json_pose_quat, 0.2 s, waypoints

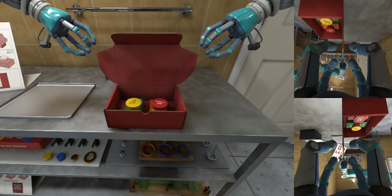R 576 -182 966, 0 74 -67, -67 50 55, 36, tips 0 -25 123, 25 0 123, 0 25 123, -25 0 123. L 583 204 968, -3 -75 -67, 70 46 -55, 36, tips 0 25 123, 24 0 123, 0 -25 123, -25 0 123. Base. Head 1 34. Camera 165 2 1056, 82 2 -57, 2 -100 0
{"right": {"position": [0.576, -0.182, 0.966], "rotation": [0.146, -0.329, 0.853, 0.378], "gripper": 0.036, "thumb": [0.000, -0.025, 0.123], "index": [0.025, 0.000, 0.123], "middle": [0.000, 0.025, 0.123], "ring": [-0.025, 0.000, 0.123]}, "left": {"position": [0.583, 0.204, 0.968], "rotation": [0.142, 0.351, 0.842, -0.384], "gripper": 0.036, "thumb": [0.000, 0.025, 0.123], "index": [0.024, 0.000, 0.123], "middle": [0.000, -0.025, 0.123], "ring": [-0.025, 0.000, 0.123]}, "base": [0.000, 0.000, 0.000], "head": [0.020, 0.600]}

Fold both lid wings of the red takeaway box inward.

{"right": {"position": [0.577, -0.179, 0.963], "rotation": [0.147, -0.331, 0.852, 0.378]}, "left": {"position": [0.583, 0.201, 0.965], "rotation": [0.141, 0.352, 0.842, -0.383], "index": [0.025, 0.000, 0.123], "middle": [0.000, -0.026, 0.123]}, "head": [0.021, 0.600]}
